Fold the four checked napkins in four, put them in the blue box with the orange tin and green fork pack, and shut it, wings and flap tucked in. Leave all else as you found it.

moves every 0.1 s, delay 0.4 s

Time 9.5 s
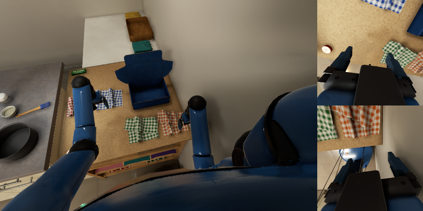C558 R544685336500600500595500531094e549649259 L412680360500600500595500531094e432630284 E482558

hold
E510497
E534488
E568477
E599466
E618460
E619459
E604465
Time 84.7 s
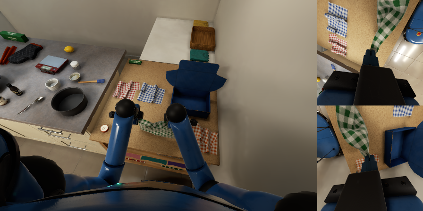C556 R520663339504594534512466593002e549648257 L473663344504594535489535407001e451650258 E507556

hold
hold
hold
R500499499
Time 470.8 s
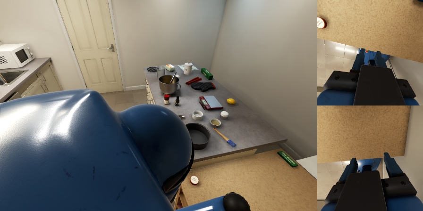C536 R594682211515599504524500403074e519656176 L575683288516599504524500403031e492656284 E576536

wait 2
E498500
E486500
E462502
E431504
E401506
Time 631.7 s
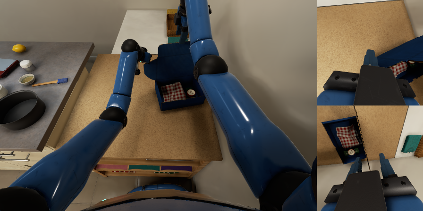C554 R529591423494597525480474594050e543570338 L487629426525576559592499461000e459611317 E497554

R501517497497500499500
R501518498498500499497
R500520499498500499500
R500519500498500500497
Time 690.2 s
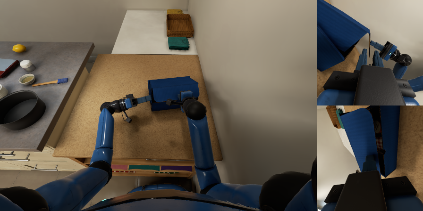C554 R532643374489557581507582443000e553650259 L491643370597494525511420441019e444644276 E497554

L498484506490498510495
L499486507490498509500
L501488508490499509500
L504488511491499509500
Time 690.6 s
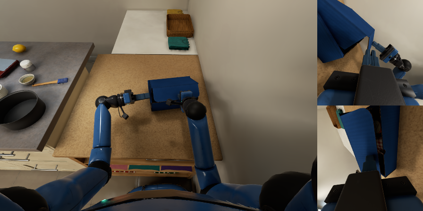C554 R531643374489557581507582443000e553650259 L490638372595513528525414455003e443644277 E497554

L506488514492498508500
L509489517492498508500
L512490520491499508500
L514490520491499508500
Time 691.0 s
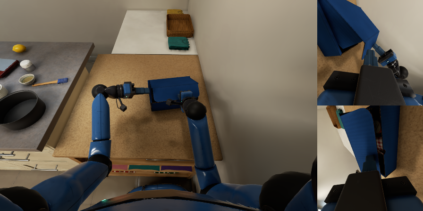C554 R532643374489557581507582443000e553650259 L490633375591530527538413468000e444641285 E497554

L515491520492498508500
L516494518492498508500
L516496515492499508500
L516499513492498509500
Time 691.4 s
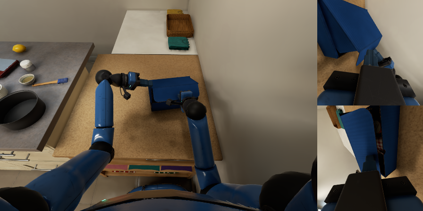C554 R531643374489557581507582443000e553650259 L495628384586545524549415481000e446633296 E497554

L516502510491498509500
L516506508491498509500
L517509507491498509500
L517511505492499508500
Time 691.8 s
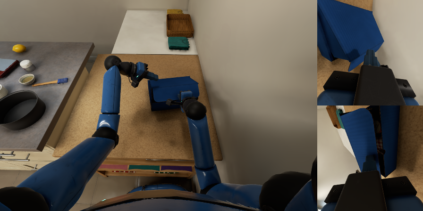C554 R531643374489557581507582443000e553650259 L502626391579558519560420493000e451625307 E497554

L515511504493499507500
L512508502495499505500
L507505501497499503500
L503503501
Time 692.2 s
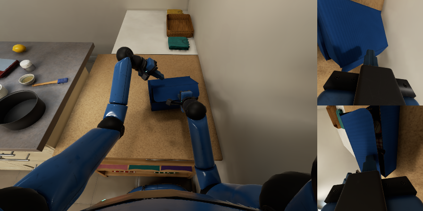C554 R531643374489557581507582443000e553650259 L510630394570570512570429505000e458618313 E497554

hold
L500500500500500500500
hold
hold
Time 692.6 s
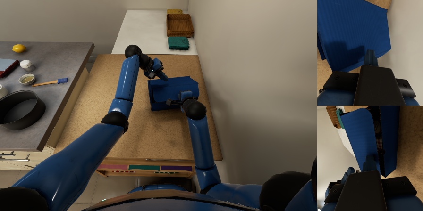C554 R531643374489557581507582443000e553650259 L513633394566574509574433509000e461615315 E497554

L500500500
L500502500
L501504500
L501505499
L501506499499500500500
L502507499
L502507499
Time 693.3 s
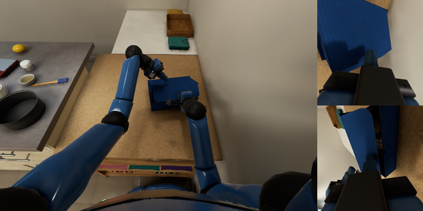C554 R531643374489557581507582443000e553650259 L514634394566574509574433509000e461615314 E497554

R500501500500500499500 L501506499
L501504499
hold
R500500501 L500501500
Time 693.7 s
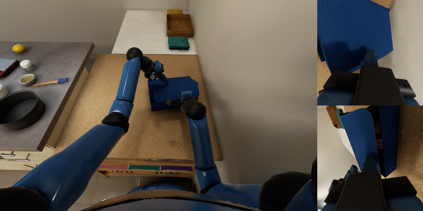C554 R531643374489557581507582443000e553650259 L514637394566574508574433510000e461616314 E497554

R500501502
R500502502
R500503502
R500504503
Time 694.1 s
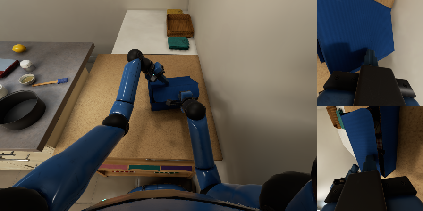C554 R531643374490557581508582443000e553650259 L515638394566574508574433510000e461616313 E497554

R500504503
R500504503
R499504503
R499503503 L500501500
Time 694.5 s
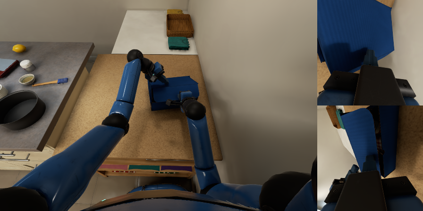C554 R531644375490557581508582443000e553650259 L514638394566574508574433510000e461616313 E497554

R499503503
R500504503
R500503504
R500503504 L500500499
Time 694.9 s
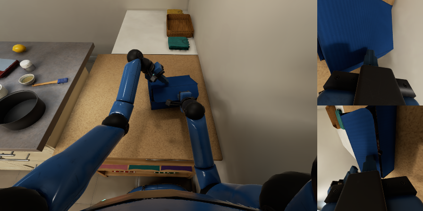C554 R531646376490557581508582443000e553650259 L514638394566574508574433510000e461616313 E497554

R500503503
R499503503
R499503504
R499503504
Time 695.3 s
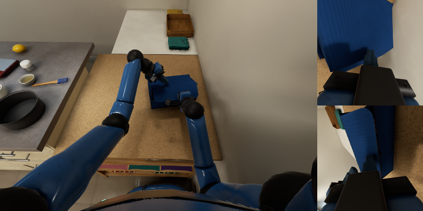C554 R531647377490557581508582443000e553650260 L514638393566574508574433510000e461617313 E497554

R500503504 L500501500
R500502504
R500502503
R500502502
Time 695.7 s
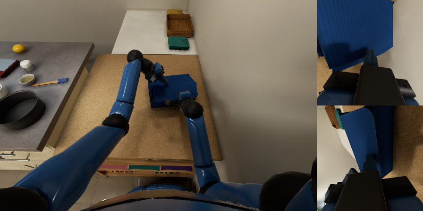C554 R531649378489557581508582443000e553649260 L514638393566574508574433510000e461617313 E497554

R500501502
hold
hold
hold
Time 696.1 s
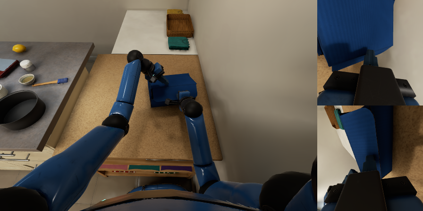C554 R531649380490557581508582443000e552649261 L514639393566574508574433510000e461617313 E497554

hold
L497500501
L493500502500500499500
L488500504500500497500
L484500505501500496500
L480499506501500496500
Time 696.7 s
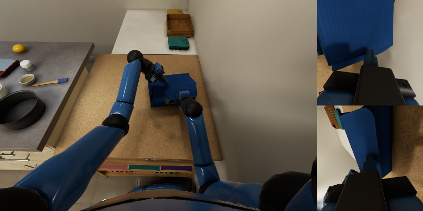C554 R531649380489557581508582443000e552649261 L514639393566574508574433510000e461617313 E497554

L478499506501500495500
L479500506501500495500
L479501505501500495500
L480500504501500495500
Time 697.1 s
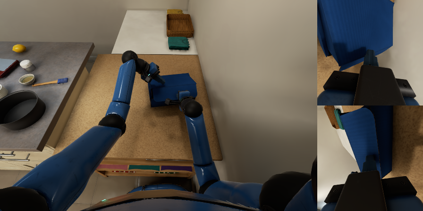C554 R531649380490557581508582443000e552649261 L507639395570571509570429509000e456617313 E497554

L481500503500500495500
L481502502500500495500
L481504502501500494500
L481509501501500494500
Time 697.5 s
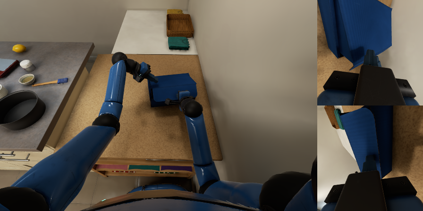C554 R531649380490557581508582443000e552649261 L498639398575565510564424508000e450617314 E497554

L481514500501500494500
L485517500501500493500
L489518500501500494500
L495519501500500496500
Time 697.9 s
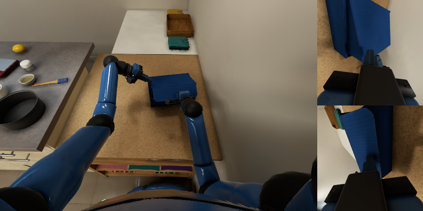C554 R531649380490557581508582443000e552649261 L489641398581558511557418508000e445618313 E497554

L501519501
L506517501
L509515501
L508512501
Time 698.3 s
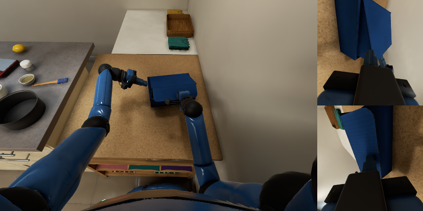C554 R531649380490557581508582443000e552649261 L484649398586550511550414507000e441619313 E497554

L505508501
hold
L501501500
hold
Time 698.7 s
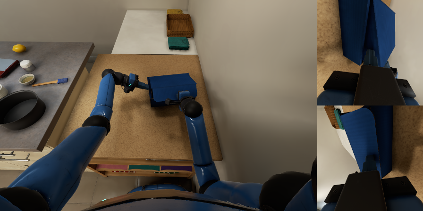C554 R531649380490557581508582443000e552649261 L487656399586550511550413507000e443618313 E497554

hold
L501500501
L502502501501500500500
L503502501
L503503501
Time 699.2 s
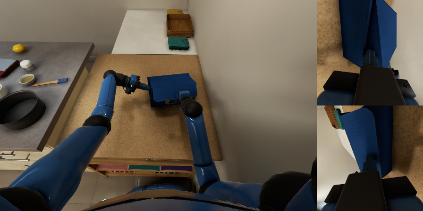C554 R531649380490557581508582443000e552649261 L488657399586550511550414507000e443618313 E497554

L504503501
L504503500
hold
L501502500
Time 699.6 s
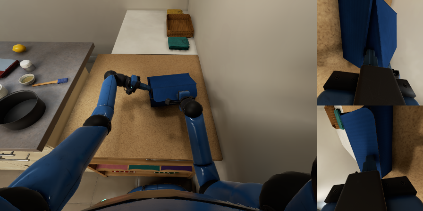C554 R531649380490557581508582443000e552649261 L489658399586550512550413506000e443617314 E497554

L501502500
L501502500
L501502500
L501502500
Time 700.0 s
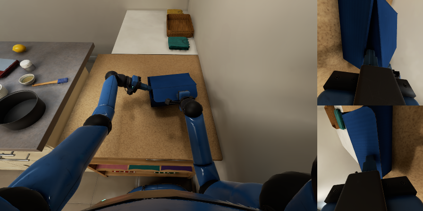C554 R531649380490557581508582443000e552649261 L490658399586550511550413506000e444617314 E497554

L500502500
L500502500
hold
hold
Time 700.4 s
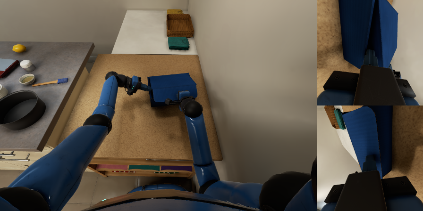C554 R531649380490557581508582443000e552649261 L490659399586550511550413506000e444617314 E497554

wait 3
L500502500
hold
L501503500500500500500
hold
L500504500
hold
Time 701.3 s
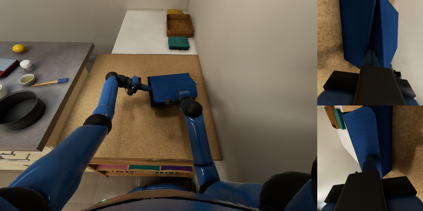C554 R531649380489557581508582443000e552649261 L490660399586550511550413506000e444617314 E497554

hold
hold
hold
hold
L501505501
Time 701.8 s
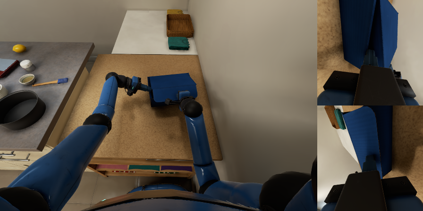C554 R531649380490557581508582443000e552649261 L490660400586549512549413506000e444617315 E497554

hold
L500506500
hold
hold
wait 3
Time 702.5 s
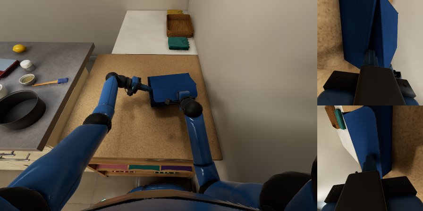C554 R531649380490557581508582444000e552649262 L490660400586549512549413505000e443616315 E497554

R500502502
hold
R500503502
R500503503499500501500
R499504503
R499504504
R499504504
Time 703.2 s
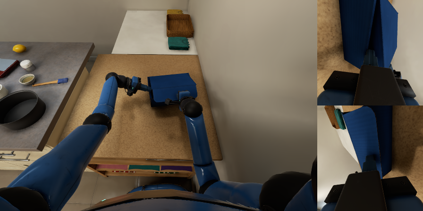C554 R531650380490557581508582444000e552649262 L490660400586549512549413505000e443616315 E497554

R499504504
R499504504
R499503504
R499502504
